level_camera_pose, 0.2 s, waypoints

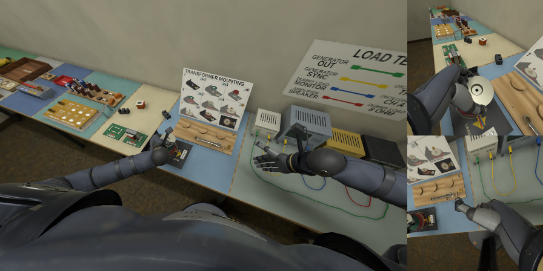R 197 506 193, -81 58 -1, 49 70 52, 30, tips 86 61 87, 21 106 124, 4 107 125, -13 107 121, -29 103 103. L -198 632 373, 28 81 51, 88 0 -48, 56, tips 15 1 124, 14 -96 126, 6 -45 63, -10 -42 56, -22 -42 51. Base. Head 10 57. Camera 734, 0 84 54, 100 0 0
R549627298419558499549570552030t500500500i500500500m500500500r500500500l500500500 L451658343528581551588500452056t500500500i500500500m500500500r500500500l500500500 B500500500 E500500

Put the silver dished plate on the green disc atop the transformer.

Ri500499500l501501499 L446658341525581552590500457041t501486501i501514501
